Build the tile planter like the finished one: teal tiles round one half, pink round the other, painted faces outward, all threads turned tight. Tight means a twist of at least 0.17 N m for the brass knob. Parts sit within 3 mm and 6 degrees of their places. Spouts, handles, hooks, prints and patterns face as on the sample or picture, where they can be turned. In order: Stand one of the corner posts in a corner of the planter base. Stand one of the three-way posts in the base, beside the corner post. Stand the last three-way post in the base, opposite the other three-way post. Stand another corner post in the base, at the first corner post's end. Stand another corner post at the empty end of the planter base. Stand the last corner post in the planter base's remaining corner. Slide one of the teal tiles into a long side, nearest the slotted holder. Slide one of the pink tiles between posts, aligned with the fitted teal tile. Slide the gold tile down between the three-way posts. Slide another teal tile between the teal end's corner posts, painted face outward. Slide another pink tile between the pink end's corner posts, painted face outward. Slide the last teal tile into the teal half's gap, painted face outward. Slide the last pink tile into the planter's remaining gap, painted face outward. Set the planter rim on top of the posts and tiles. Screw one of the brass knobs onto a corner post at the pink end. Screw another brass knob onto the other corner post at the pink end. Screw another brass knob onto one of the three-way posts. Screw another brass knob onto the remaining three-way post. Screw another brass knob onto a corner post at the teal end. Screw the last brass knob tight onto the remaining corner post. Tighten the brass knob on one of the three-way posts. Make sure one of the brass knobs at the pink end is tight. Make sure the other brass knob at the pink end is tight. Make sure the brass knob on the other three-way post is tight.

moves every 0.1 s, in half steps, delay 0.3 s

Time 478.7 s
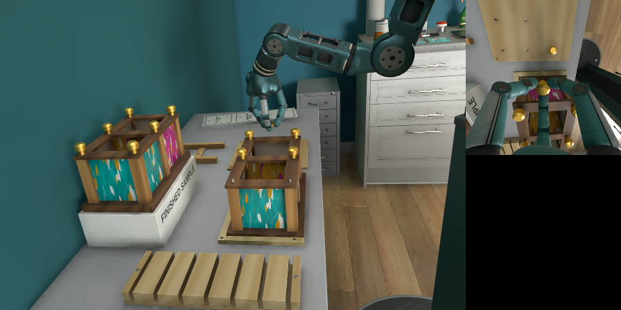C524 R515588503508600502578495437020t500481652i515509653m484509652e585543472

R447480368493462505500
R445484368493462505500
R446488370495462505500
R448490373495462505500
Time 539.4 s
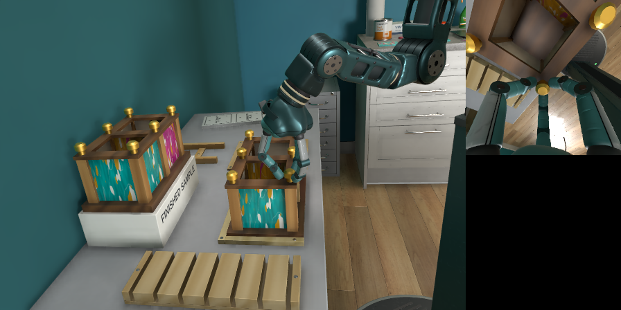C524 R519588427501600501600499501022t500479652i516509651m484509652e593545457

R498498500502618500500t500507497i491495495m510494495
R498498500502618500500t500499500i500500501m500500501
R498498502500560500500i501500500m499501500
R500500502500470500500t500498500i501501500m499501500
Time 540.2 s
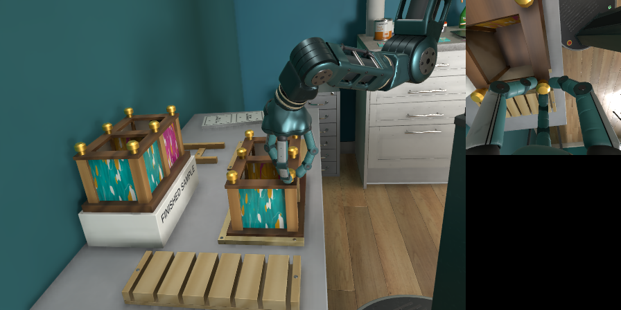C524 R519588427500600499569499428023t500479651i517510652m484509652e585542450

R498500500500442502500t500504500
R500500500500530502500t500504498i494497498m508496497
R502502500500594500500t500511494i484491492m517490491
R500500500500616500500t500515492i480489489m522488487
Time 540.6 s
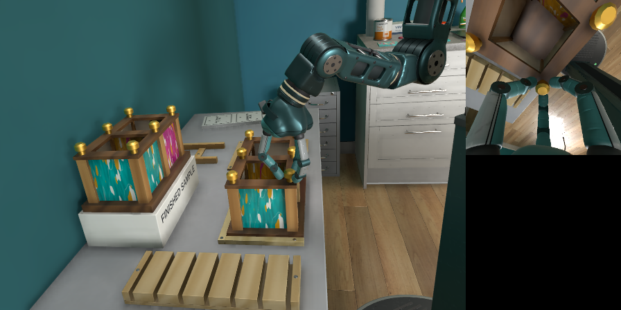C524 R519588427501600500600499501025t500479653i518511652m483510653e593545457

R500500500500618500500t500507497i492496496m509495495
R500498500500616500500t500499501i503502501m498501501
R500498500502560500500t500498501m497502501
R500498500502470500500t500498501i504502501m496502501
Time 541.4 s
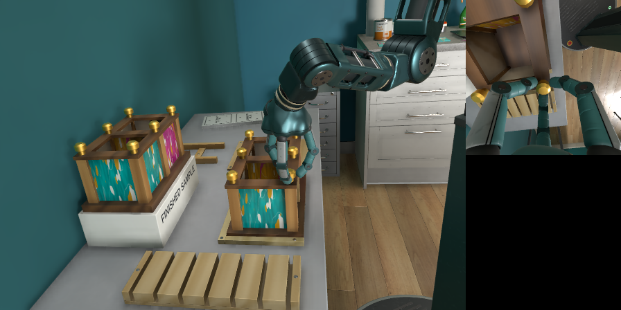C524 R518588427500600500569500428025t500479653i519511652m482510653e585542449

R498500500498442502500t500501499i499499499m502499499
R500500500500530502500t500506497i493496496m507496496
R500500498500594500500t500509495i490494494m512493493
R500498498500614500500t500507497i493496496m508495496
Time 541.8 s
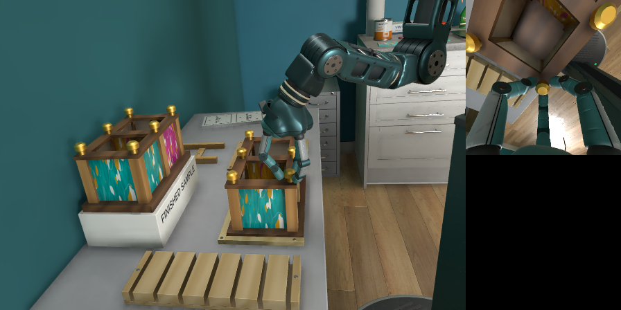C524 R519588427501600501600499501024t500479653i518510653m483510653e593545457

R500498500500618500500t500503499i497499499m503498499
R500498500500618500500t500499501i501501501m499501501
R500498500502590500500t500498500i502501500m498501500
R500498500502544500500t500498500i503501500m498501500
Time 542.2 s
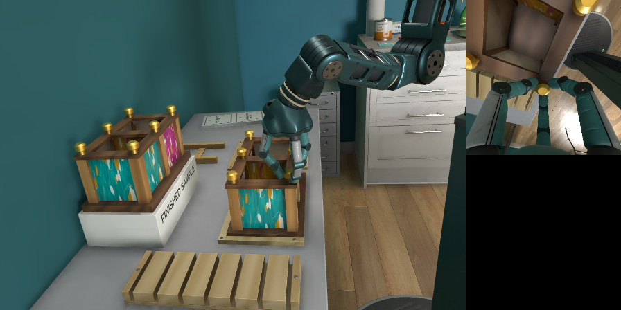C524 R519589427501600500591499458020t500480652i516509651m485509651e590544453

Rt500497500i503502500m498501500
Rm497502500
hold
Ri502501501
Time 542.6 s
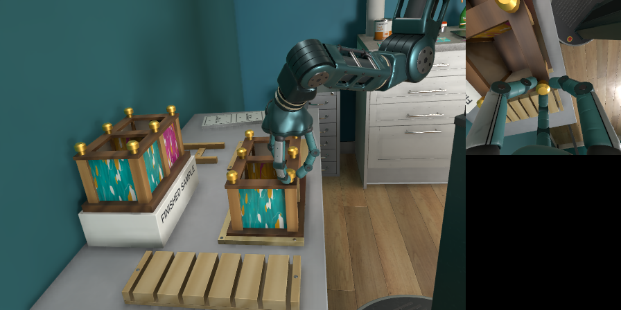C524 R519588427500600500550500413025t500478652i517510651m483510652e583540447

R498500500500488500500
R500500500500448500500
R502500502500408500500
R502500502500388500500m499500500
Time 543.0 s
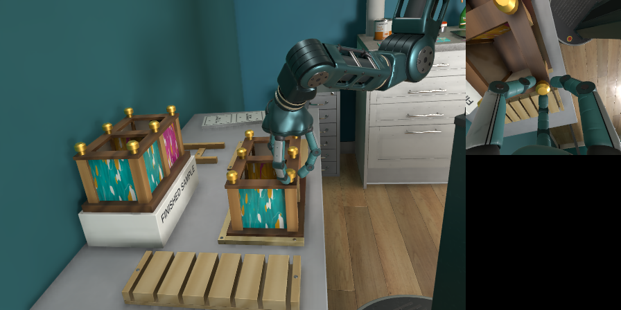C524 R519588427500600500550500413030t500476653i520512652m480512652e582540447

R502500502500384500500t500504500i497498500m502499500
R502500502500382500500t500506500i495497500m504498500
R498500502500404502500
R498500500500484502500t500502499i499499499m501499500
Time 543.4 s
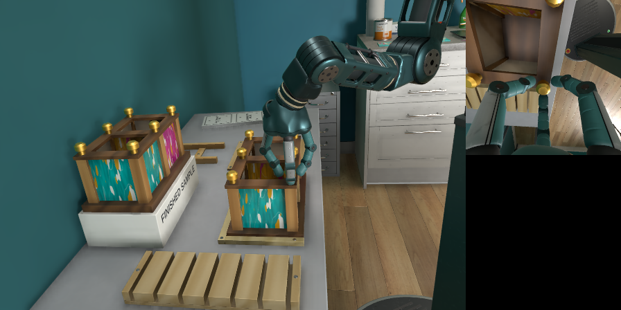C524 R519588427501600500587499451031t500476653i521512653m479512652e589543452

R502500500498566500500t500504498i496498498m503498498
R502500500500610500500t500506497i493496496m507496496
R500500500500618500500t500507497
R500498500500618500500t500503498i497498498m503498498
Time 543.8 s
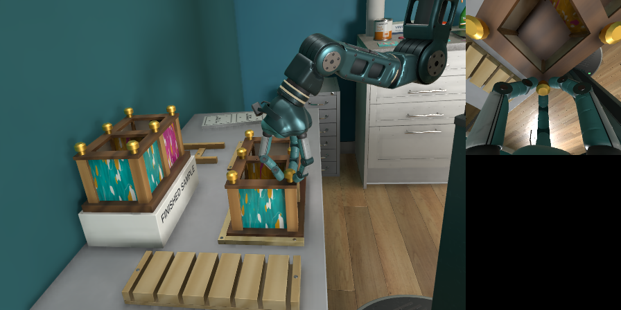C524 R519588427500600500600500505023t500480653i517510653m482510652e594545457

R500498500500596500500t500498499i502501500m499501500
R498498500502516500500t500495500i506503501m496502501
R500498500502434500500i506503501m496502501
R502500500500390500500i505503501
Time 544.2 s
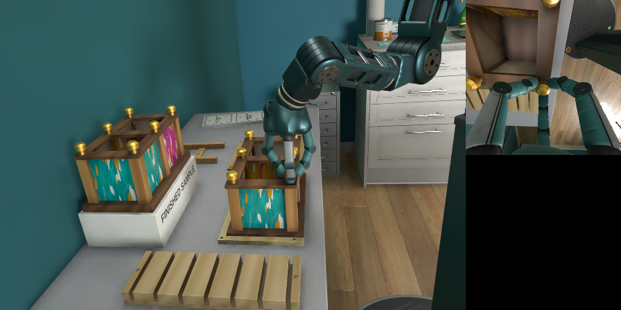C524 R519588427500600499573499432021t500481652i515509651m483510651e587542451

R502500502500382500500t500502501i498499501m502499501
R500500502500382500500t500504500i496498500m504498500
R498500500500406502500t500505500
R498500500498486502500t500502499i497498499m503498499
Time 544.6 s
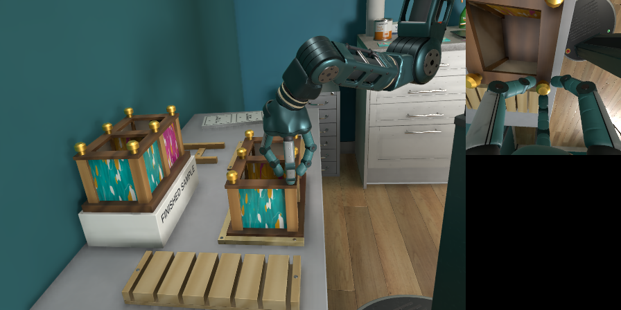C524 R519588427501600500587499452031t500476652i521512652m480512652e589543453

R500500500498566500500t500507497i491495496m509495496
R500500500500608500500t500510495i487492493m513492493
R500498500502618500500t500507497i491495495m509495495
R500498500502618500500t500501499i499499499m502499499
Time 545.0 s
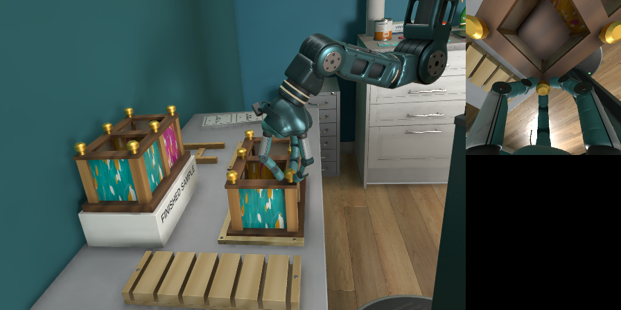C524 R519588427500600500600500505024t500480652i518510652m483510652e594545457

R498498502500598500500t500498501i503502501m498501501
R500498502500516500500t500498501i503502501m497501501
R500498502500434500500t500497500i503502500m497502500
R502500500500390500500i502501500m497502500
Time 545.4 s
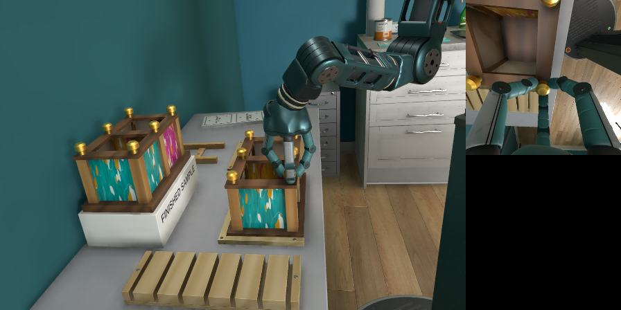C524 R519589427500600500573499432021t500480652i515509651m484509652e587542450

R502500500500382500500t500504500i498499500m503498500
R502500500500382500500t500504499i496498499m505497498
R498500500500404502500t500511496i487492494m514492493
R498500500500486502500t500517491i479488487m521488487
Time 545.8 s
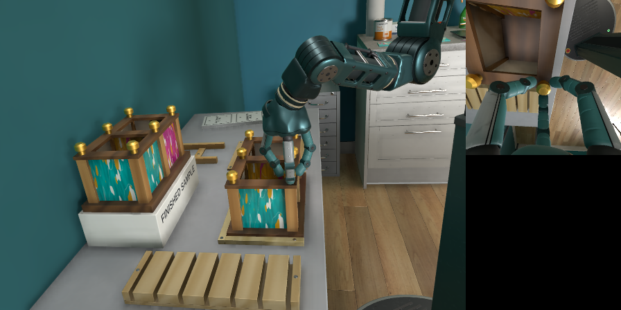C524 R519588427501600500587499451028t500477652i519511652m481511652e589543453

R500500500500568500500t500513493i485491491m517490490
R500498500500610500500t500514493i485491491m518490490
R500498500500616502500t500508497i491495496m511494495
R500498500500616502500t500502499i497498499m503498499
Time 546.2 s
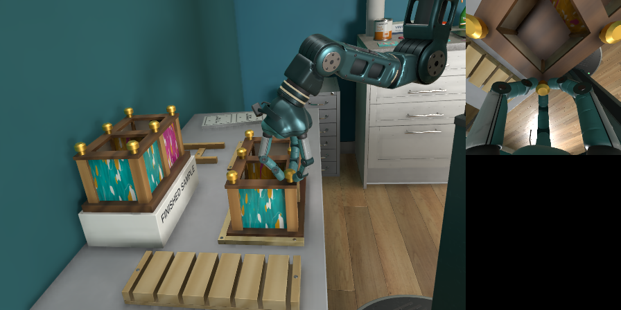C524 R519589427501600500600499505020t500481651i515508651m484509651e594545457

R500498500500596500500t500499500i501500500m499500500
R500498500502518500500t500499500
R500500502500434500500t500498500i501501500m499501500
R500500502500390500500t500499500
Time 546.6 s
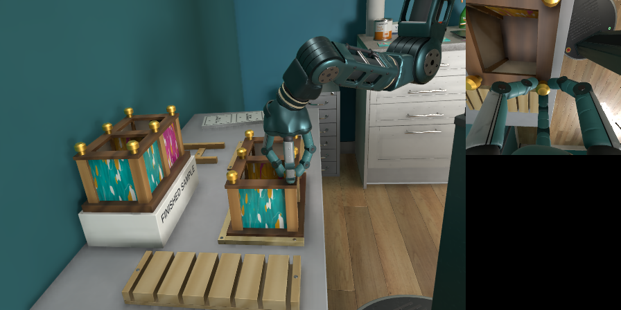C524 R519589427500600499574499432020t500480651i515509651m484509651e587542451

R502498502500382500500t500498501i502501501m501499501
R500498500500382500500t500504499i496497498m505497498
R498500500500404502500t500513494i485491492m516491491
R498500500500486502500t500521489i475486484m525486483
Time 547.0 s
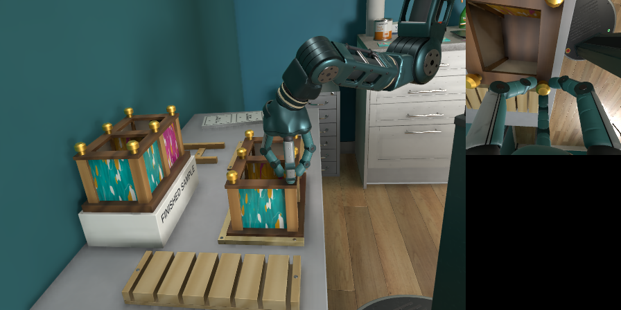C524 R519589427501600500587499452025t500478652i517510651m482510652e589543453

R500500500500566500500t500517492i479488488m521488487
R500500500500610500500t500515493i481489489m520489488
R500498500500618500500t500511495i486492492m514492492
R500498500500618500500t500503499i496498498m504497498
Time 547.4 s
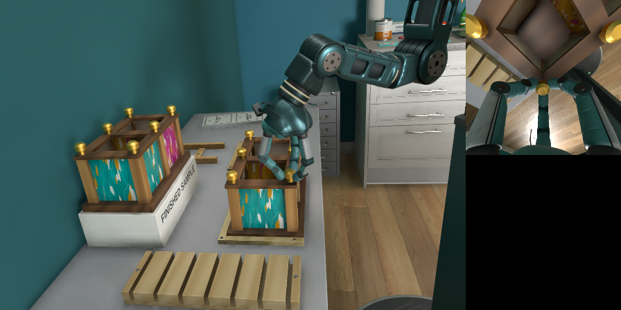C524 R519588427500600500600500505019t500481651i515508650m485509651e594545457

R500500502502606500500t500499500i501500500m499500500
R500498502502566500500t500499500i501501500
R500498502500526500500t500499500m499500500
hold
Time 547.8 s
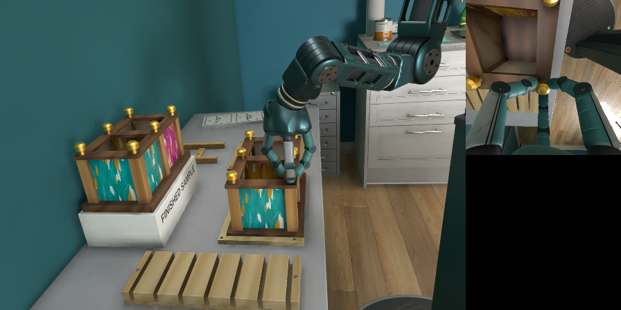C524 R519588427501600499573499432020t500480651i515509651m484509651e586542450

Rm501500499
Rt500501499
hold
R500502500500470500500m502499499
